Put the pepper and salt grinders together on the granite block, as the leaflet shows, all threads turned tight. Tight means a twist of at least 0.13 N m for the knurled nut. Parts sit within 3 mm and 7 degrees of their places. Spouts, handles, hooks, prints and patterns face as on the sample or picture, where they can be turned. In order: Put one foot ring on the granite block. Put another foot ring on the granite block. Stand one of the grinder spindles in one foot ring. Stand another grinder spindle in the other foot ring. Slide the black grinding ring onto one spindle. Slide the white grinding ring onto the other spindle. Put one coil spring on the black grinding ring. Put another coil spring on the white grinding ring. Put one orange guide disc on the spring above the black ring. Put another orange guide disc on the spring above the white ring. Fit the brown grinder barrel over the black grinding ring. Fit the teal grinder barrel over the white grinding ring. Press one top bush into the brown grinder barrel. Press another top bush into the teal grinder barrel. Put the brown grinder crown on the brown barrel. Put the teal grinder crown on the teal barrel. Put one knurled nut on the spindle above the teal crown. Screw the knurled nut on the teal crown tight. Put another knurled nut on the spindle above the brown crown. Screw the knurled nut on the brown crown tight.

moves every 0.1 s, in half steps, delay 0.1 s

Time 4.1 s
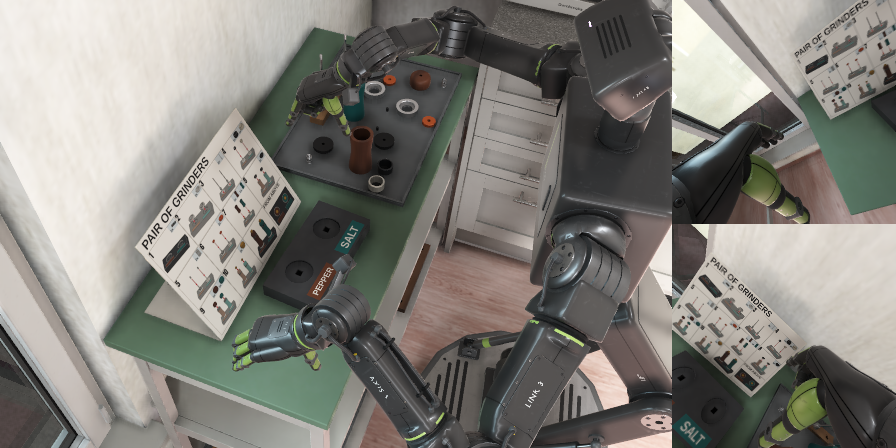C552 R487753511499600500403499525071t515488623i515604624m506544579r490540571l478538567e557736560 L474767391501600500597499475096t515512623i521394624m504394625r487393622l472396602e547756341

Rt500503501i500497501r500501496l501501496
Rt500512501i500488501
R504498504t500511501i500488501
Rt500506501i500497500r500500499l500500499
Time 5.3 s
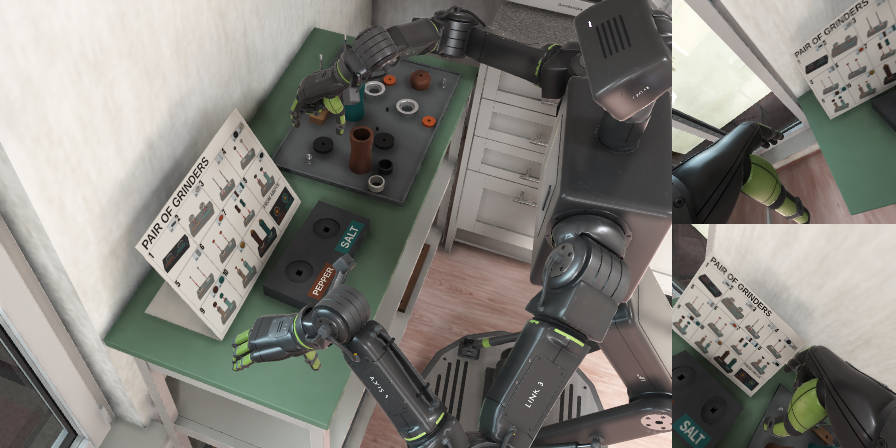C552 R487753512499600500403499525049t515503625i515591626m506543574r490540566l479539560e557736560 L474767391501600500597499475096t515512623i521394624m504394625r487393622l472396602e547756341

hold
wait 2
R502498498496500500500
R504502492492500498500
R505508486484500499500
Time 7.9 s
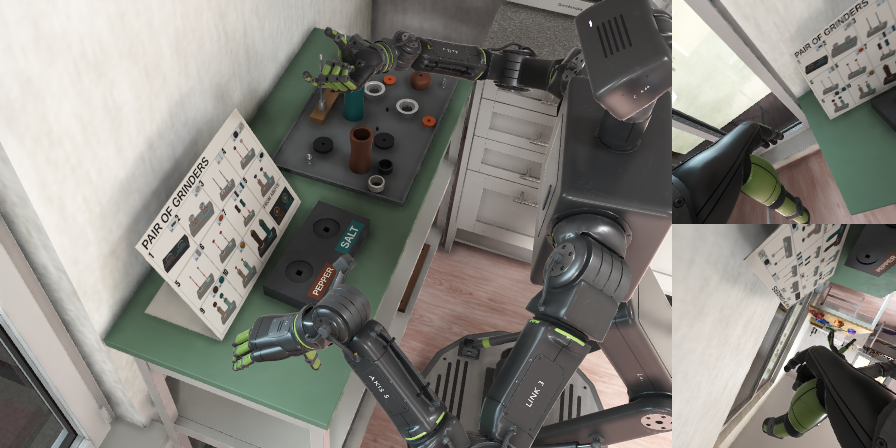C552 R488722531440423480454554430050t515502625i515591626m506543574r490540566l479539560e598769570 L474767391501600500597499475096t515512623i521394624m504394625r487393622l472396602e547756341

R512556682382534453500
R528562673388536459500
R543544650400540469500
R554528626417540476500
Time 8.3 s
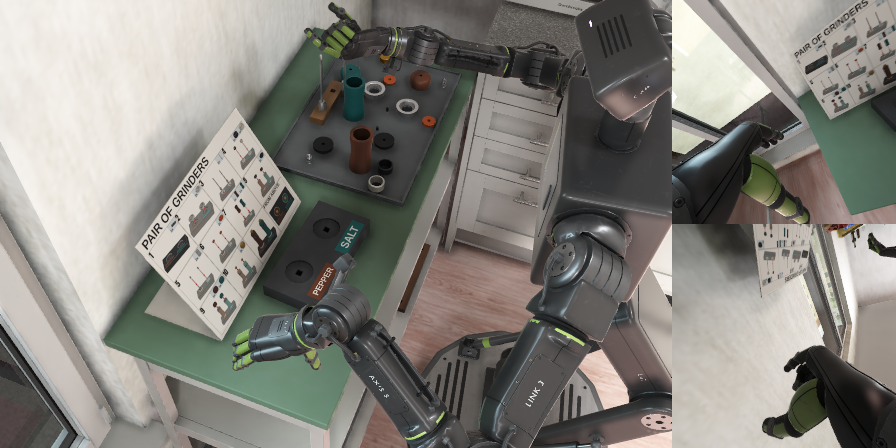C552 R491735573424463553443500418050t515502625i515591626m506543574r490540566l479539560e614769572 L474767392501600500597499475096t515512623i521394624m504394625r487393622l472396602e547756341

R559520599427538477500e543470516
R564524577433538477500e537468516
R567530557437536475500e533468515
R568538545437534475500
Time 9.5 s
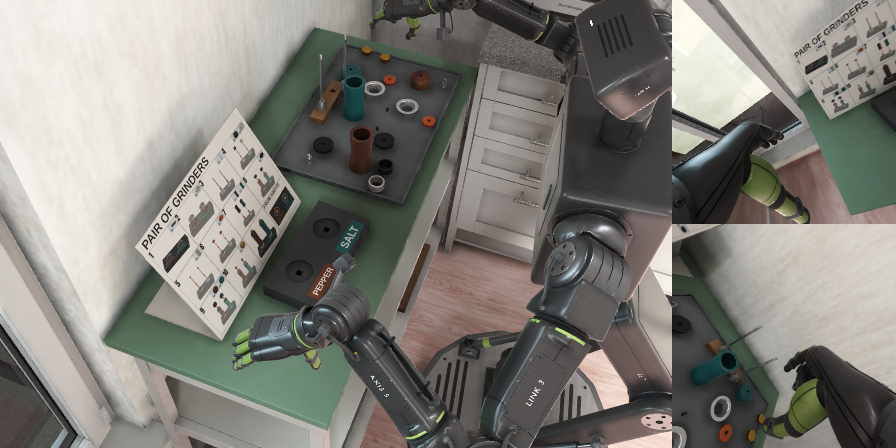C552 R531768606482593533405475517050t515502625i515591626m506543574r490540566l479539560e631758576 L474767392501600500597499475096t515512623i521394624m504394625r487393622l472396602e547756342

R534520488444516499500e508504496
R529512487450514498500e506502498
R527506485456510498500e506502498
R525502485462508498500e504504498
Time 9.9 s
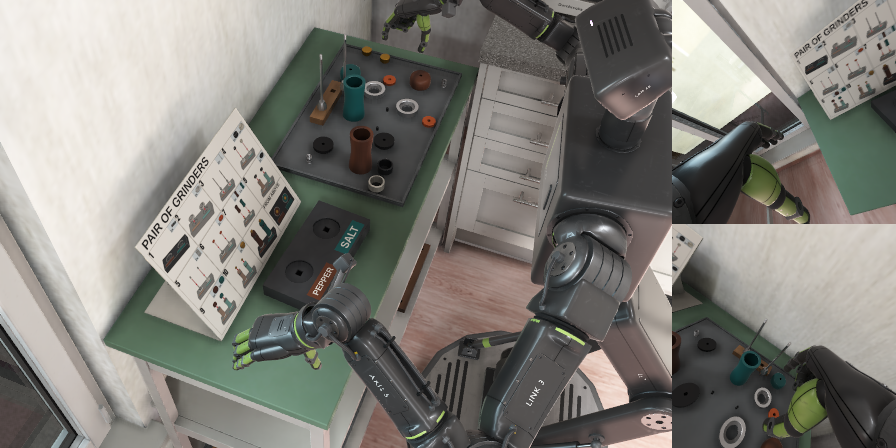C552 R538773602484599495408487536050t515502625i515591626m506543574r490540566l479539560e633759575 L474767392501600500597499475096t515512623i521394624m504394625r487393622l472396602e547756342

R521498487466508500500e504502498
R517496487472506499500
R514496489478504499500
R510496492484502501500
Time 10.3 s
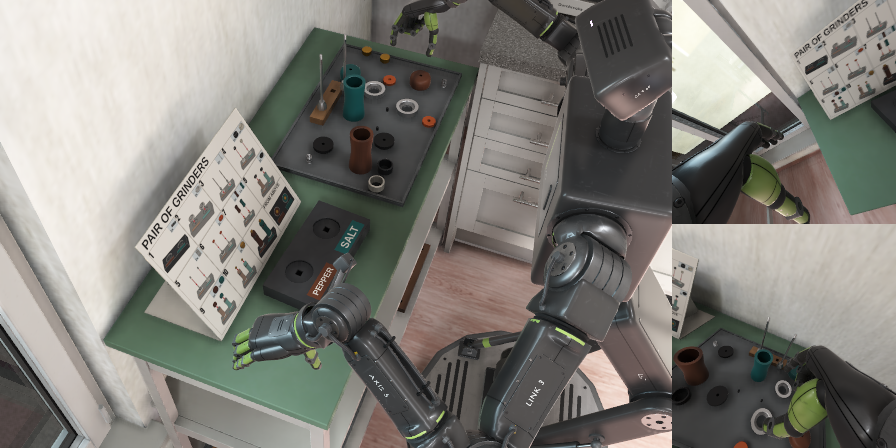C552 R542773598484594472410497543050t515502625i515591626m506543574r490540566l479539560e634760575 L474767392501600500597499475096t515512623i521394624m504394625r487393622l472396602e546756342

R508496496488502501500
hold
hold
hold
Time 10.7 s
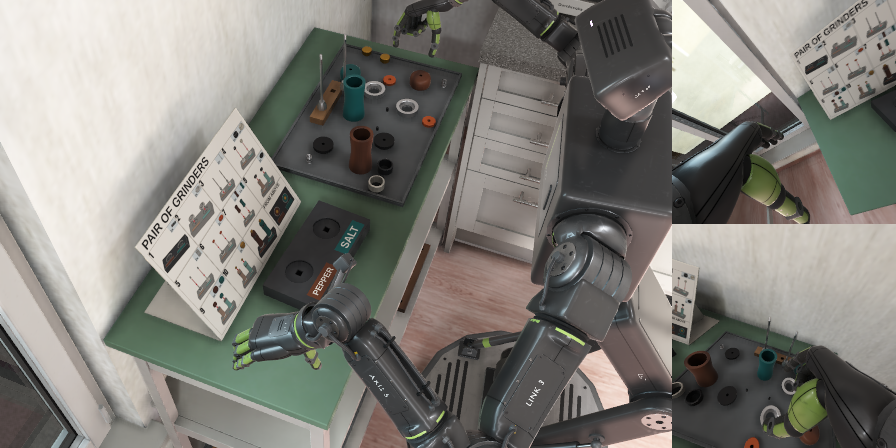C552 R543773597483592465410500544050t515502625i515591626m506543574r490540566l479539560e634761574 L474767392501600500597499475096t515512623i521394624m504394625r487393622l472396602e546756342

hold
R502496496
R500496494
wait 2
R502492500
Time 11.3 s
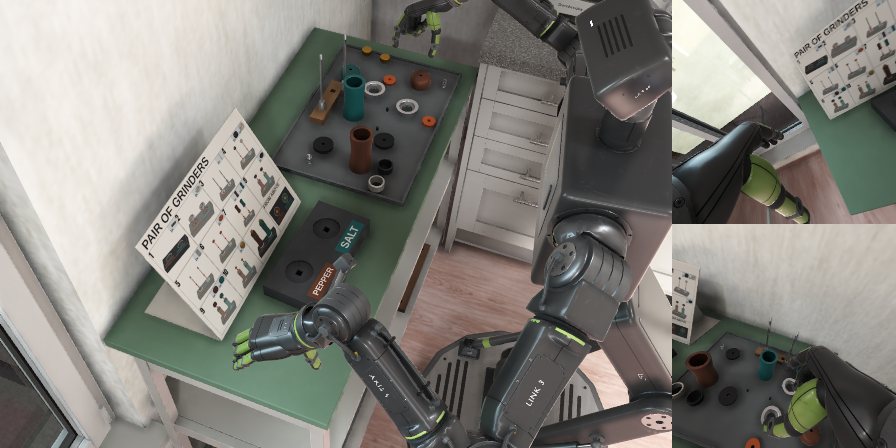C552 R542772597483592465410500544050t515502625i515591626m506543574r490540566l479539560e634761574 L474767392501600500597499475096t515512623i521394624m504394625r487393622l472396602e546756342

R502492502
R502526504
R502568506
R502594506502500500500
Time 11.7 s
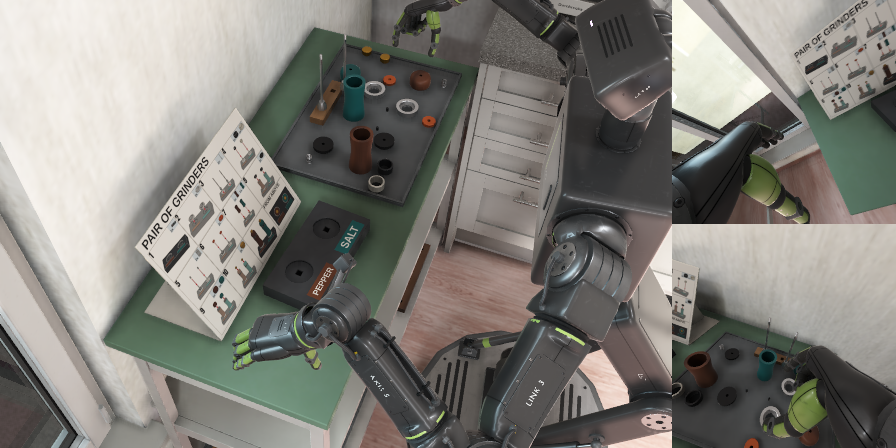C552 R542774597483592465410500544050t515502625i515591626m506543574r490540566l479539560e634762574 L474767392501600500597499475096t515512623i521394624m504394625r487393622l472396602e546756342

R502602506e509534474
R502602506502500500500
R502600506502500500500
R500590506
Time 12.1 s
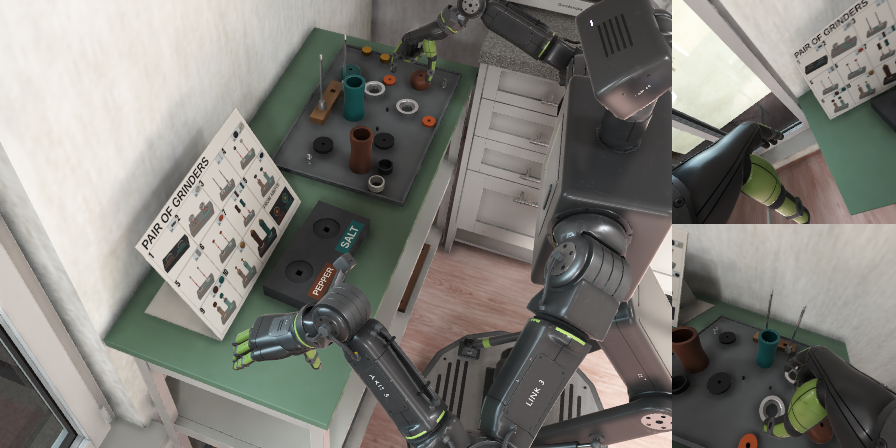C552 R543796599484593466410500544050t515502625i515591626m506543574r490540566l479539560e636769568 L474767392501600500597499475096t515512623i521394624m504394625r487393622l472396602e547756342

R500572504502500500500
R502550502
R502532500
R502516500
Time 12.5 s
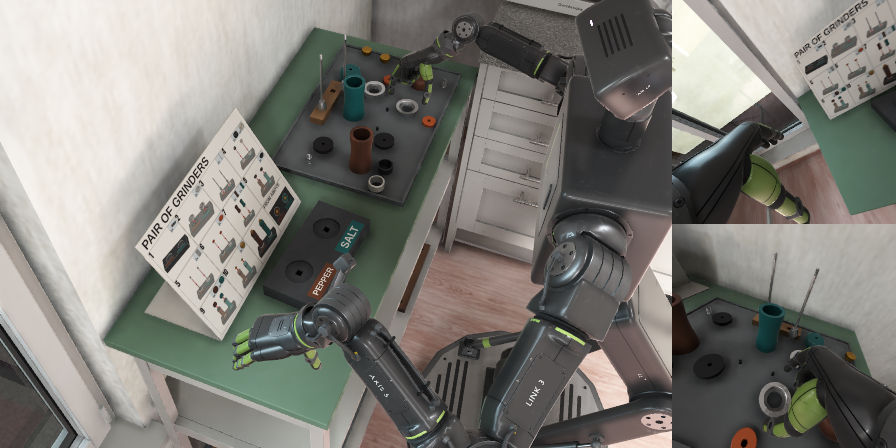C552 R543813600484593466410500543050t515502625i515591626m506543574r490540566l479539560e634775564 L474767392501600500597499475096t515512623i521394624m504394625r487393622l472396602e547756342

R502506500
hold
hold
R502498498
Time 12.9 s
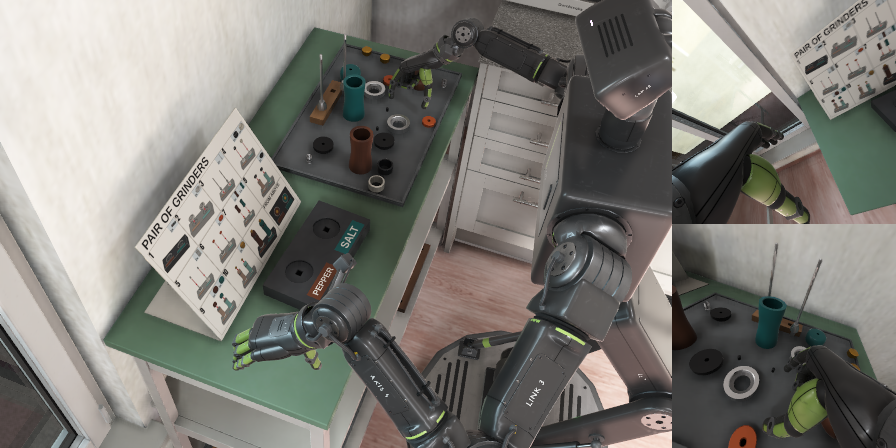C552 R543816600484593467410500543050t515502625i515591626m506543574r490540566l479539560e634776563 L474767392501600500597499475096t515512623i521394624m504394625r487393622l472396602e547756342

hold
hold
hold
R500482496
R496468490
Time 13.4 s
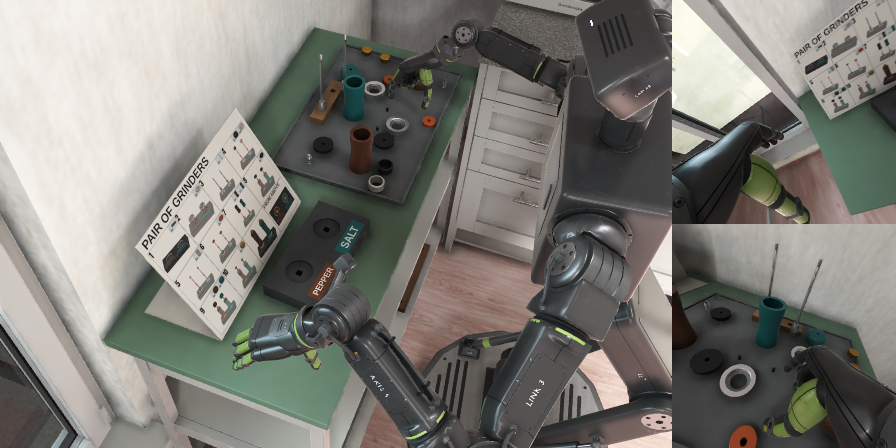C552 R543816600484593467410500544050t515502625i515591626m506543574r490540566l479539560e634776563 L474767392501600500597499475096t515512623i521394624m504394625r487393622l472396602e547756342

R486470467
R475484441502502500500
R473504433
R475516441
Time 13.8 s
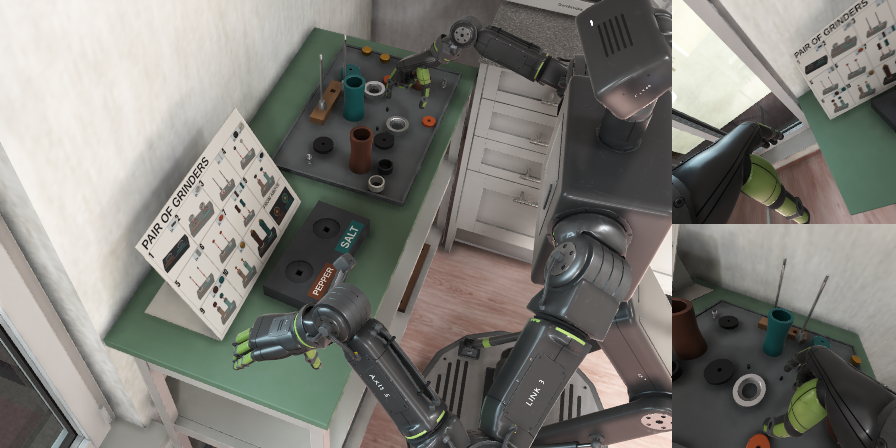C552 R539811593484593468410500544050t515502625i515591626m506543574r490540566l479539560e635776563 L474767392501600500597499475096t515512623i521394624m504394625r487393622l472396602e547756342

R484520461
R493518480
R498514494
R500508498
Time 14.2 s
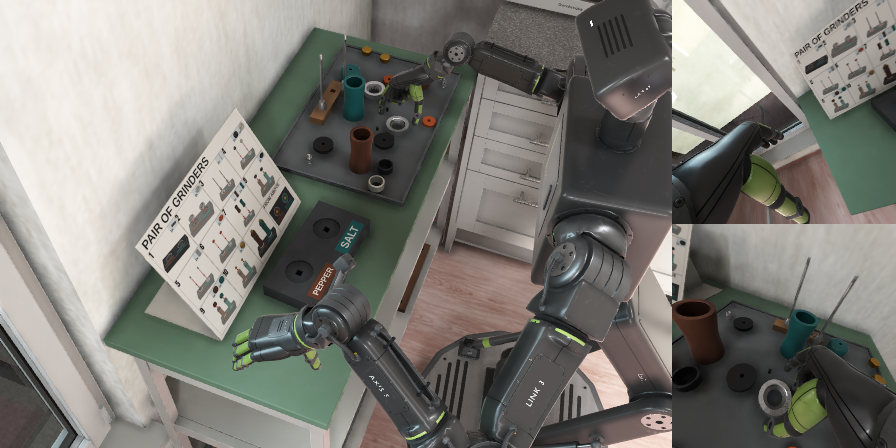C552 R535815584484593468410500544050t515502625i515591626m506543574r490540566l479539560e634779560 L474767392501600500597499475096t515512623i521394624m504394625r487393622l472396602e547756342

hold
hold
hold
R502506500t500504500i500496500
R502516500
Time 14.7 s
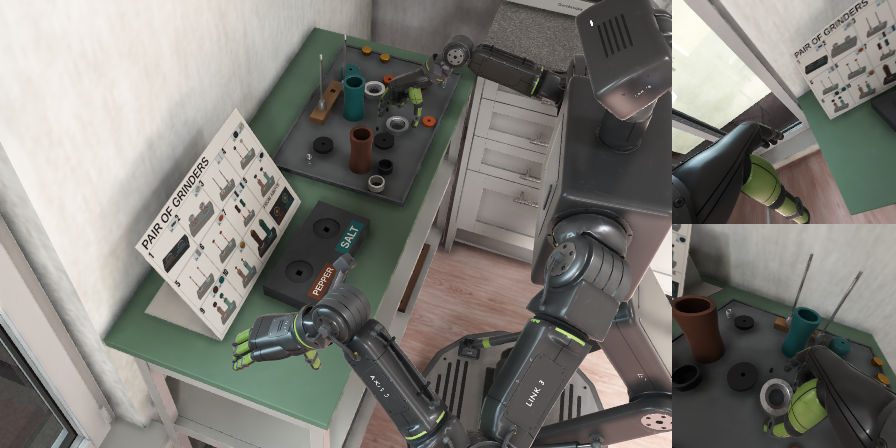C552 R535816584484593468410500544050t515502625i515591626m506543574r490540566l479539560e634780559 L474767392501600500597499475096t515512623i521394624m504394625r487393622l472396602e547756342

R502518500t500504500i500496500
R502514500t500504500i500496500
Rt500504500i500496500
Rt500504500i500496500
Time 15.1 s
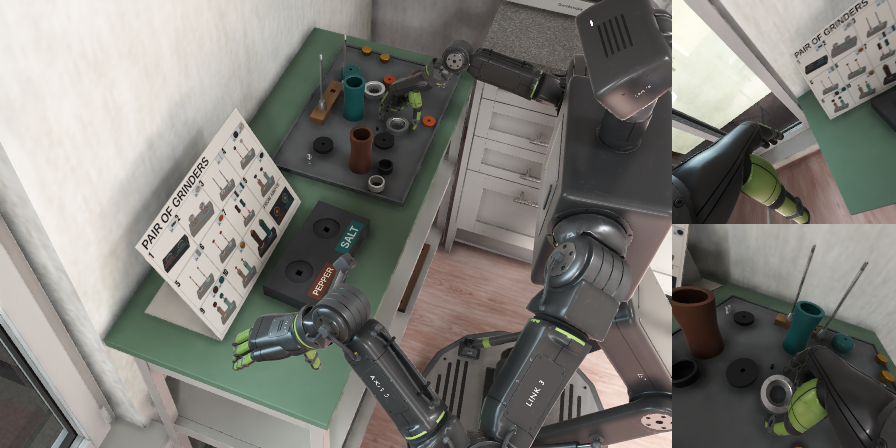C552 R535820584484593468410500544043t515507625i515586626m506543574r490540566l479539560e634781558 L474767392501600500597499475096t515512623i521394624m504394625r487393622l472396602e547756342

R502498500t500503500i500496500
Rt500503500i500495500
Rt500503500i500495500
Rt500503500i500495500
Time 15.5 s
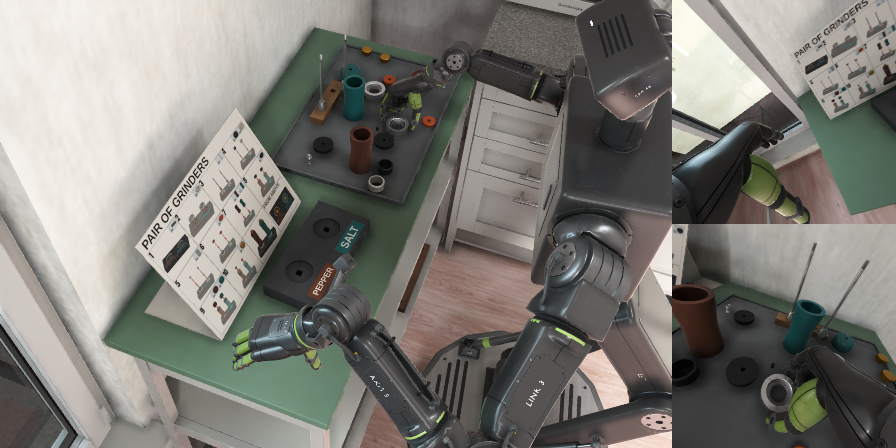C552 R535821584484593468410500544036t515511625i515580626m506543574r490540566l479539560e634781558 L474767392501600500597499475096t515512623i521394624m504394625r487393622l472396602e547756342

Rt500501500i500498500
Rt500505499i500495499m500500499r500500499l500500499
Rt500510499i500491499m500500497r500500497l501500497
Rt501512499i501489499
R502496498t500513499i501487498m500500497r500500497l501500497
R502480498m500500497r500500497
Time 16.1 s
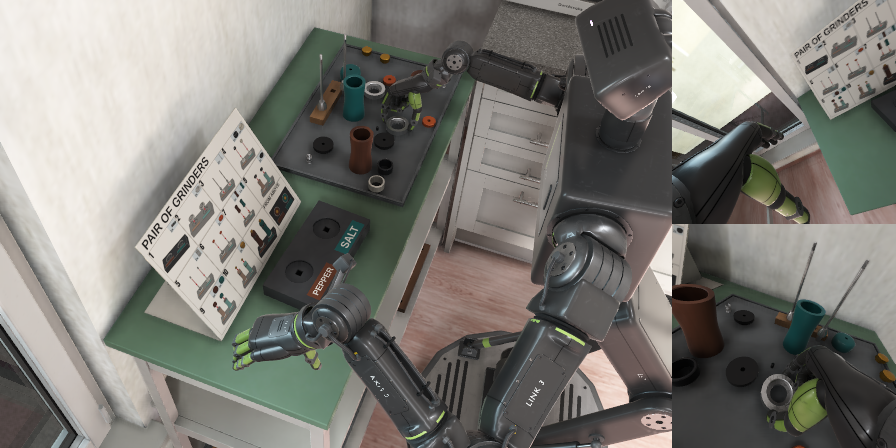C552 R535821584484593468410500544033t515513624i515578625m506544572r490540564l479539557e634781558 L474767392501600500597499475096t515512623i521394624m504394625r487393622l472396602e547756342

R500460498t501513499m500500497r500500497l500500498
R498436496500498500500m500500497r500500497l500500498
R496416490500494500500
R487406475500490500500m500500497r500501497l500501498
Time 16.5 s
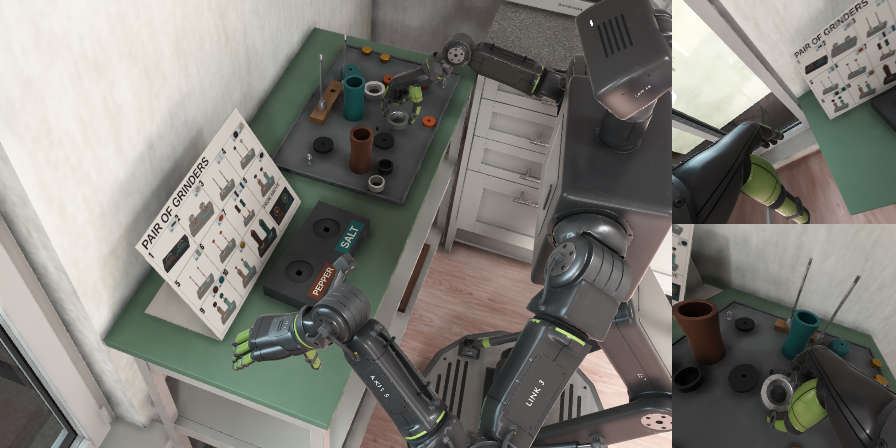C552 R535813584484593468410500544033t515513624i515577625m506544568r490540560l479539555e634779561 L474767392501600500597499475096t515512623i521394624m504394625r487393622l472396602e547756342

R478408459498486500500
R471420443498480500500m500500497l500501498
R465434430498478500500t500513499m500501498r499501498
R458452418500476500500
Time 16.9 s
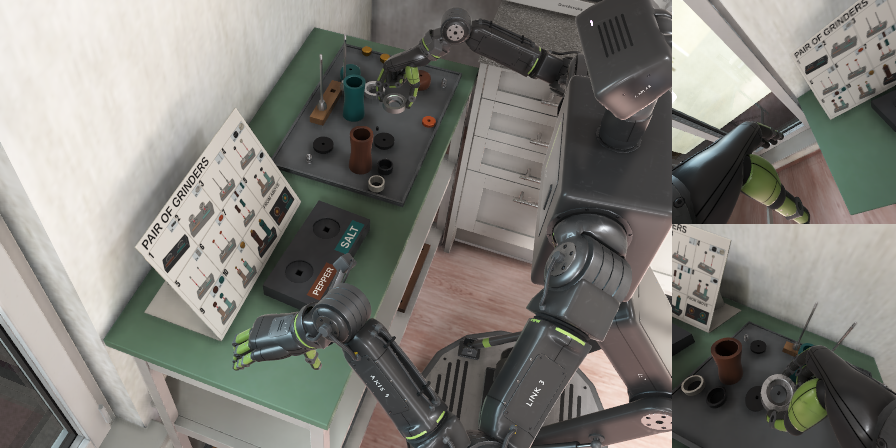C552 R530793575487593466406500534033t515513624i515577625m506544565r491541558l479540552e630773567 L474767392501600500597499476096t515512623i521394624m504394625r487393622l472396602e547756342

R454466414500476500500
R452480410498476500500m500501499r500502499l500501499
R452490408498478502500
R452500406500478502500
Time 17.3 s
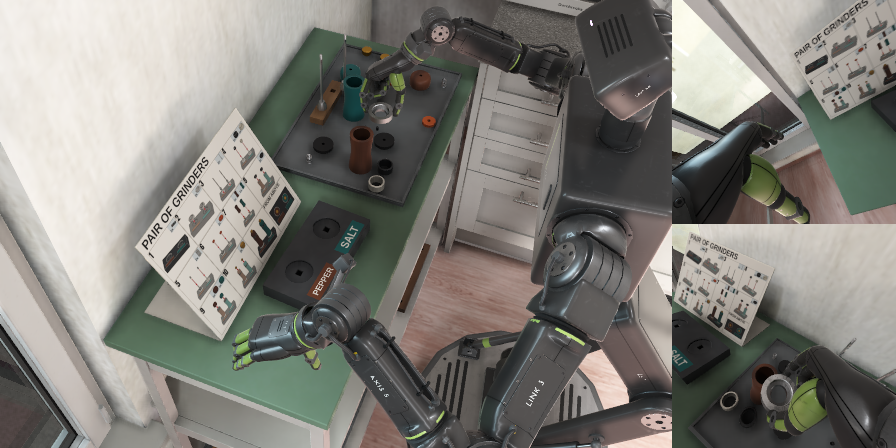C552 R520786556494593464401500516033t515513625i515577625m506545563r490542556l478541551e617771570 L474767392501600500597499476096t515512623i521394624m504394625r487393622l472396602e547756342

R452506406500476500500
R454514408498476500500
R454518408498476502500
R454522410500476502500
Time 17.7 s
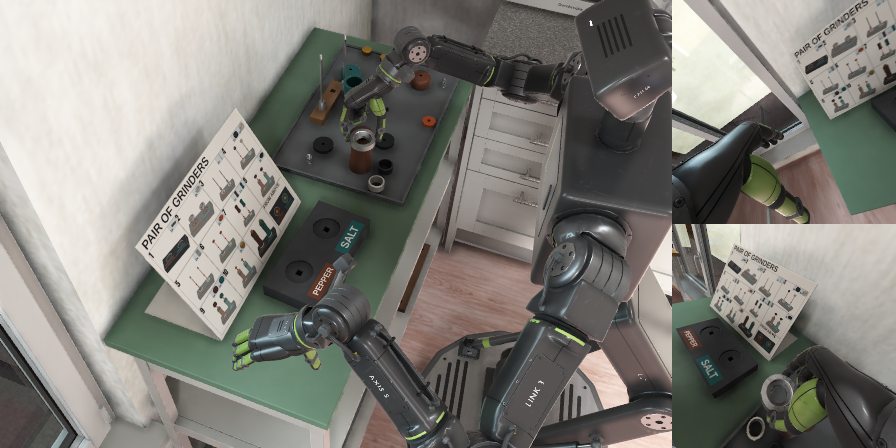C552 R509788536501593463400501499034t515513625i515577625m506545563r490543556l478542551e601775565 L474767392501600500597499475096t515512623i521394624m504394625r487393622l472396602e547756342

R454524410500478500500
R454526410498478500500
R452524410498478502500
R452524412500478502500
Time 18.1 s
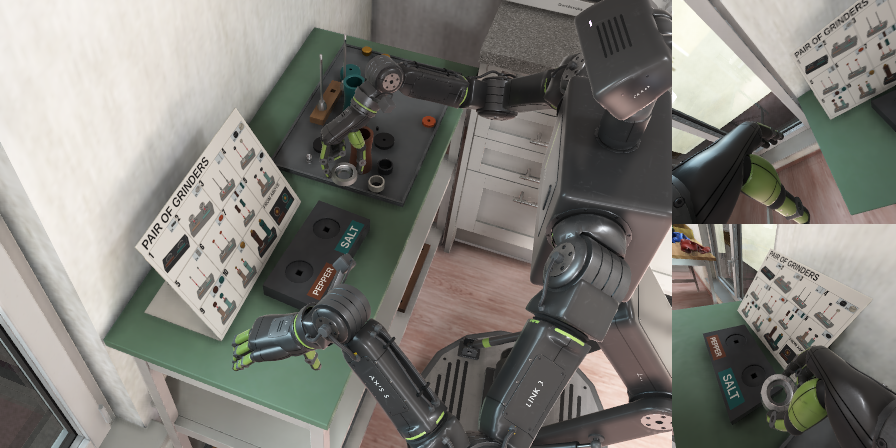C552 R499794515508593464402501480034t515513625i515577625m506545563r490543556l478542551e586778556 L474767391501600500597499476096t515512623i521394624m504394625r487393622l472396602e547756341

R454524412500476500500
R454524412500476500500
R454524412500478502500
R454526412500480502500
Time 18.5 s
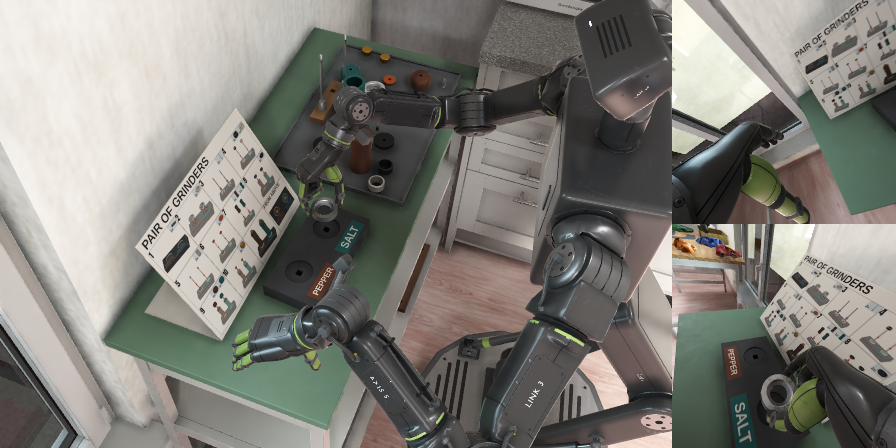C552 R488800496515593466407501463034t515513625i515577625m506545563r490543556l478542551e571778543 L474767391501600500597499476096t515512623i521394624m504394625r487393622l472396602e547756341

R456526414500484502500
R463524426500490502500
R469524441498494500500
R482524463
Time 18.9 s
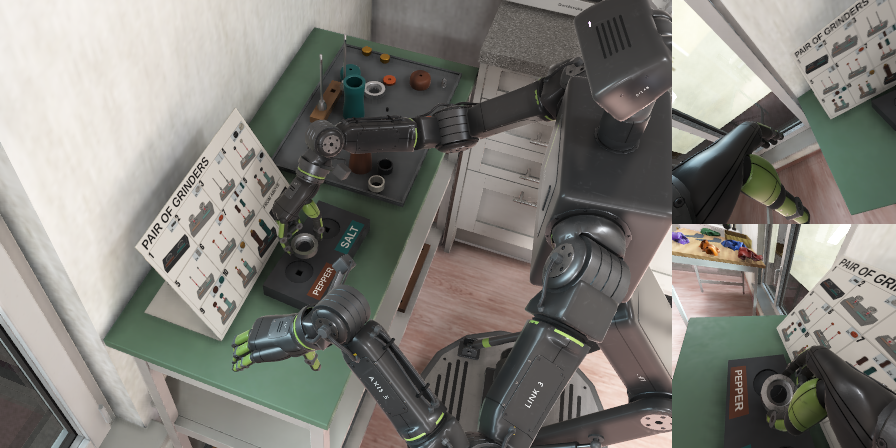C552 R478806477519593468413501451034t515513625i515577625m506545563r490543556l478542551e560775529 L474767391501600500597499476096t515512623i521394624m504394625r487393622l472396602e547756341

R493518484500500502500
R498512496
R500506498
hold
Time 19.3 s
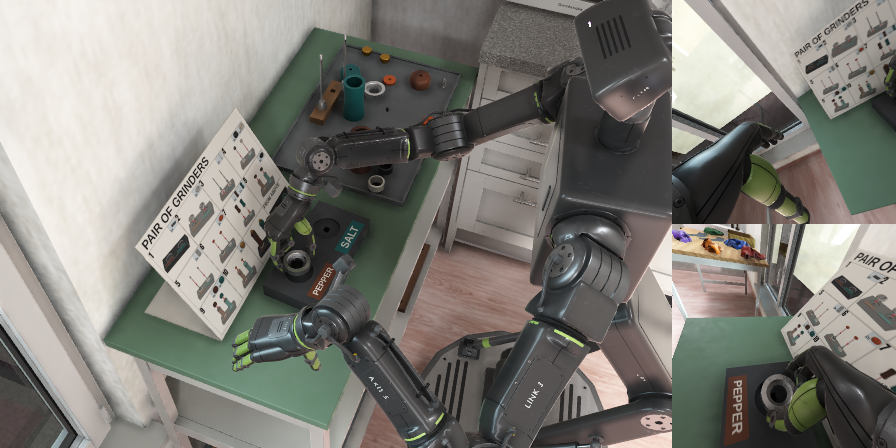C552 R475811471520593468413501450034t515513625i515577625m506545563r490543556l478542551e557774524 L474767391501600500597499476096t515512623i521394624m504394625r487393622l472396602e547756341

hold
hold
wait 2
R504498504
hold
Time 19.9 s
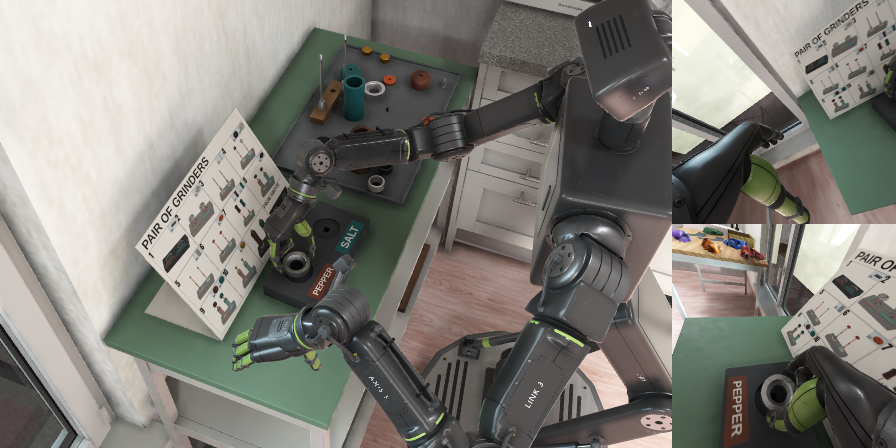C552 R475811471519593468413501450034t515513625i515577625m506545563r490543556l478542551e557775523 L474767391501600500597499475096t515512623i521394624m504394625r487393622l472396602e547756341

hold
hold
R506504498
R508512494
R508516494
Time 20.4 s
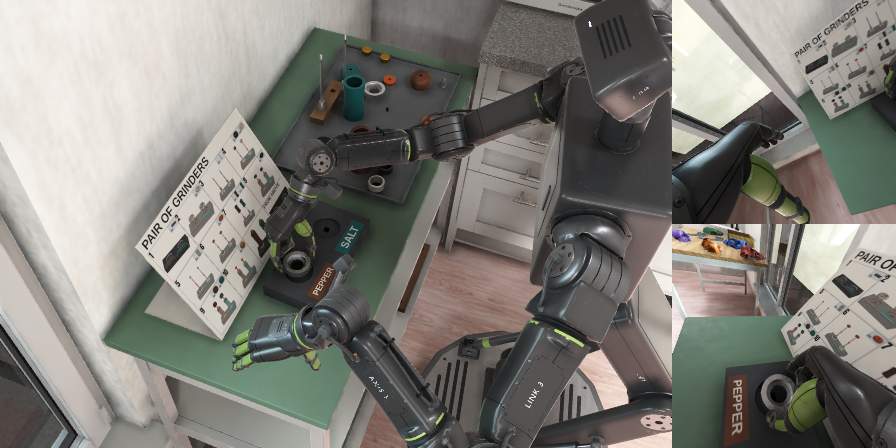C552 R475812471519593468413501450034t515513625i515577625m506545563r490543556l478542551e557775524 L474767391501600500597499475096t515512623i521394624m504394625r487393622l472396602e547756341

R504512498
R504506500
hold
R502502502
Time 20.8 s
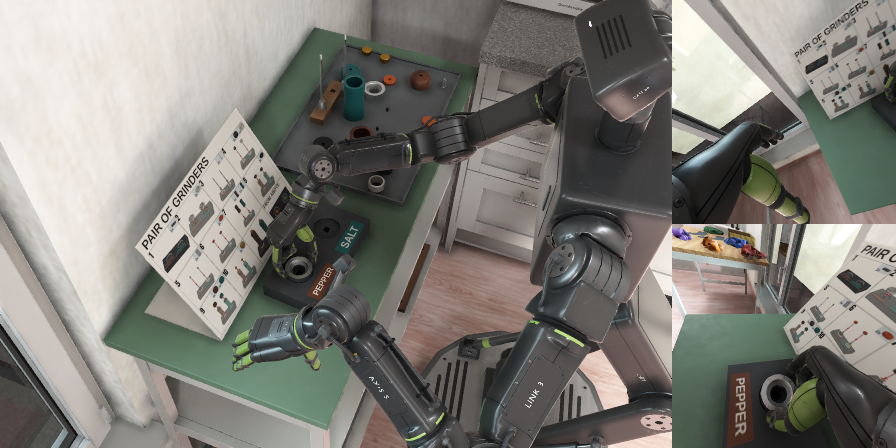C552 R476814470519593468413501450034t514512625i515577625m506545563r490543556l478542551e558776523 L474767391501600500597499475096t515512623i521394624m504394625r487393622l472396602e547756341

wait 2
Rt500510499i501492499
R504498502t500503500i500497500
R504482506t500499500i500501500
R507464514t500497500i500503500
R514452539500504500500t500495500i500505500
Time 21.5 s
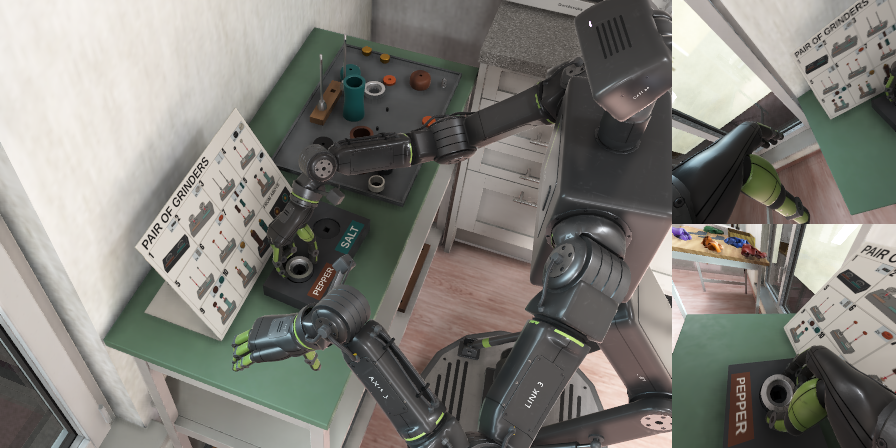C552 R476813470519593468413501450036t515511625i515578625m506545563r490543556l478542551e558776523 L474767391501600500597499475096t515512623i521394624m504394625r487393622l472396602e547756342

R523452567500510500500t500488500i500513500m500499505r500498504l500499504
R530458587500516500500t500493500i500511500m500498507l500499503
R533466599498522500500m500498507r500498506l501498506
R535470603498528500500m500500506l500499503
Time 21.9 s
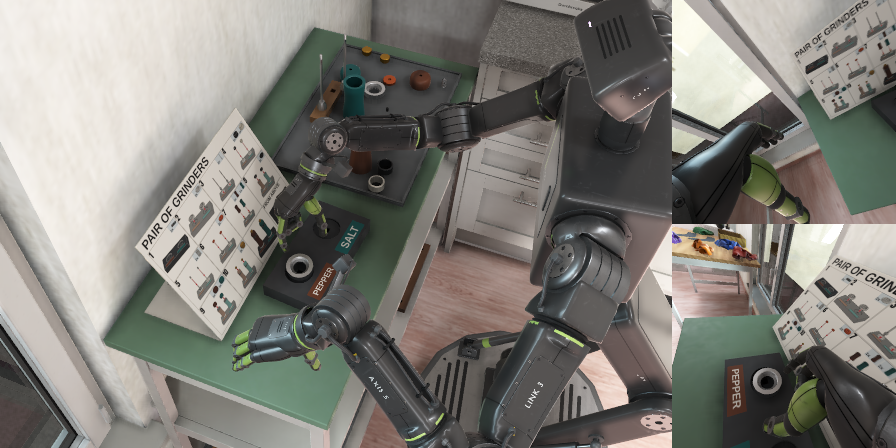C552 R480804483517593467410501457050t514501625i515590625m506544567r490542559l478541553e563777534 L474767391501600500597499475096t515512623i521394624m504394625r487393622l472396602e547756341

R535472601500532500500m500500504r500500504l500500503
R535472601500534500500m500500503r500500502l500500502
R535472601500534500500r500500502
R535474601500532500500r500500502l501500501
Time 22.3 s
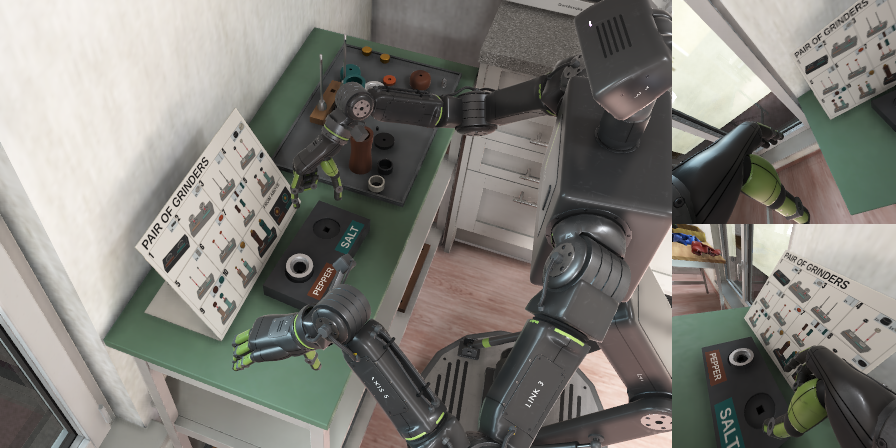C552 R487797505507593464402500479050t514502625i515591625m506543573r490541564l478540558e576779547 L474767391501600500597499475096t515512623i521394624m504394625r487393622l472396602e547756341

R535474601500532500500l501500501
R533472603500534500500
R533472601500534500500
R535474601500534500500e546490532
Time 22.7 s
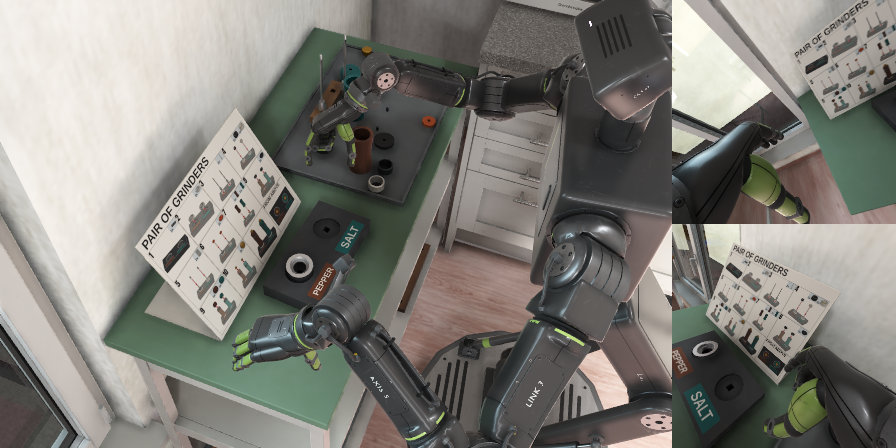C552 R494792528497593463400499505050t514502625i515591625m506543574r490541566l479540559e588778558 L474767391501600500597499476096t515512623i521394624m504394625r487393622l472396602e547756341

R535474601500534500500e545490528
R535474599500532500500
R535474599502532500500
R535478601502534500500
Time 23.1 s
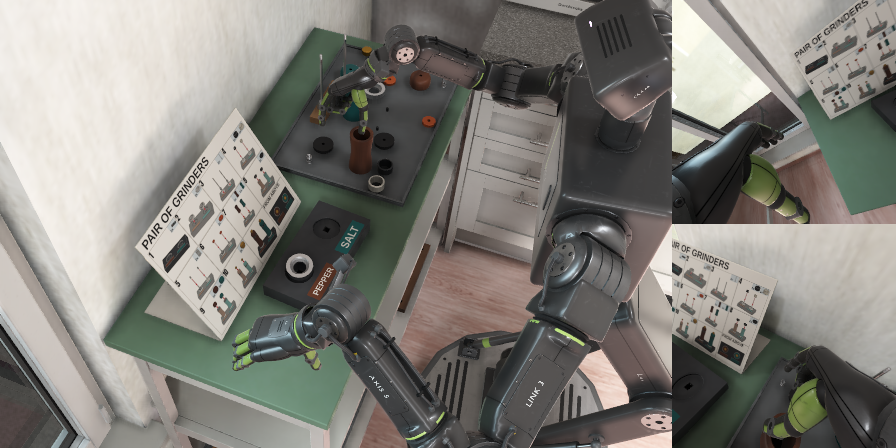C552 R501786550488593465405499531050t514502625i515591625m506543574r490541566l479540559e599775565 L474767392501600500597499475096t515512623i521394624m504394625r487393622l472396602e547756341

R535482601500534500500
R535488601500534500500
R535492601500534500500
R537496600500534500500
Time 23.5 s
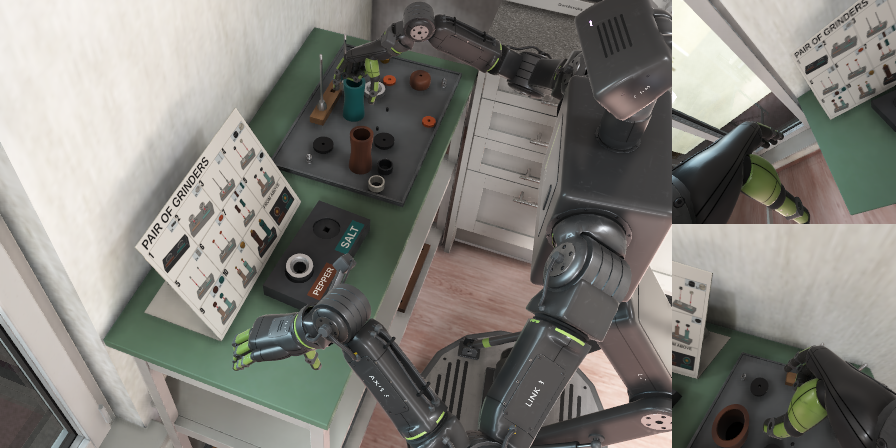C552 R508782573479593469416499554050t514502625i515591625m506543574r490541566l479540559e608771570 L474767392501600500597499475096t515512623i521394624m504394625r487393622l472396602e547756341

R537504600502534500500
R535516599502532500500
R532526597502532500500
R532542589502532500500
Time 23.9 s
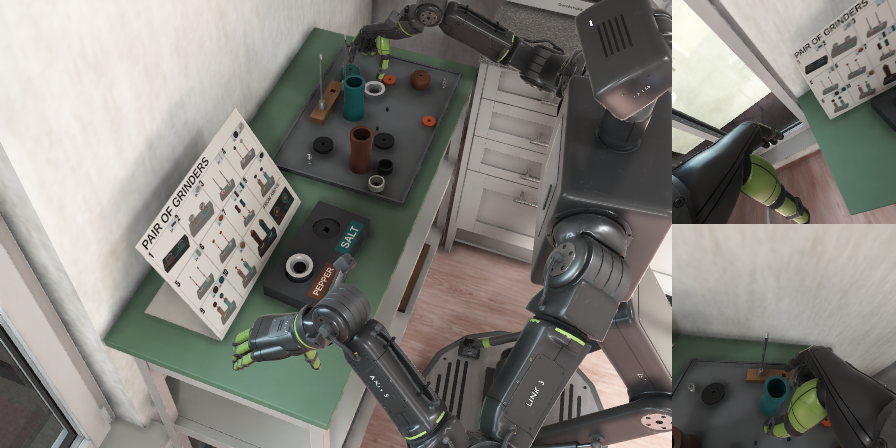C552 R515784595471593475432499574050t514502625i515591625m506543574r490541566l479540559e615769572 L474767392501600500597499475096t515512623i521394624m504394625r487393622l472396602e547756342

R530558579500532500500r500499500
R523576563500526500500
R518586547502518500500
R511584528502510500500
